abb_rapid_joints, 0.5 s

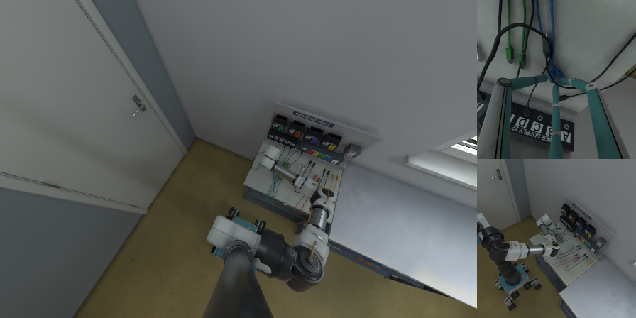R joints 60 19 -92 91 37 -79 1, 636 -4 807, 38 -8 -92, 20 98 0, 16, tips 0 -27 199, 6 4 202, -8 3 200. Torso joints 429. Base. Camera 39 20 1932, 38 18 -91, 41 -91 0
MoveAbsJ [60.3,18.9,-91.8,91.1,37.1,-79.4,1.3], vmax, fine, tool0;
g_MoveTo 15.6;
Set_thumb [0.0,-26.7,199.4];
Set_index [6.3,3.7,201.5];
Set_middle [-7.9,3.3,200.0];
Set_torso [429.0];
Set_base [0.0,0.0,0.0];

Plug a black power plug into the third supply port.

MoveAbsJ [60.9,19.2,-92.0,89.7,37.6,-76.4,-2.7], vmax, fine, tool0;
g_MoveTo 12.3;
Set_thumb [0.0,-26.5,199.3];
Set_index [4.4,3.1,200.9];
Set_middle [-6.7,4.0,199.6];
Set_base [0.1,0.0,0.0];
